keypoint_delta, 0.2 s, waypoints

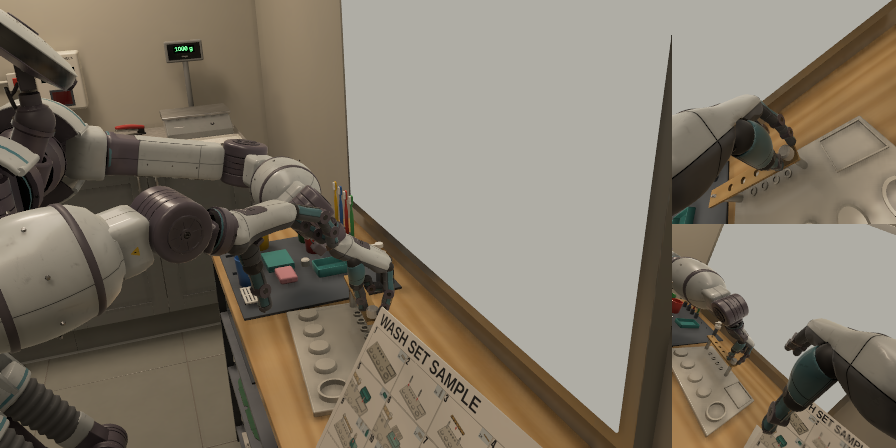R -88 413 887, 34 88 32, 65 -47 60, 119, tips 21 -14 152, 30 130 154, 6 130 155. L 41 643 1169, 1 100 0, -98 1 -20, 0, tips 3 -44 153, 40 -73 155, 9 -55 87. Base. Camera 762, -2 36 93, 100 5 0

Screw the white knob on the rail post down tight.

R500500500t500500500i500500500m500500500 L500500500492500498509500502t507508500i494492500m500500499 B500500500
